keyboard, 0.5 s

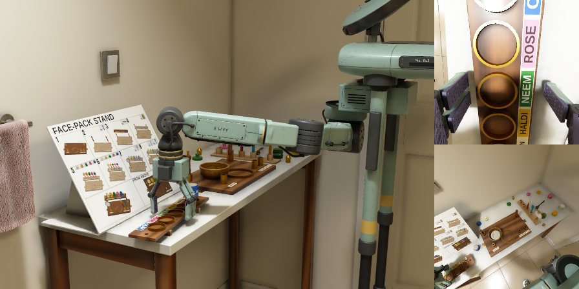R -121 496 1390, 0 100 0, -93 0 36, 93. Base. Camera 1324, 0 22 98, 100 0 0

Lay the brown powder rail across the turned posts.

> f1 x28
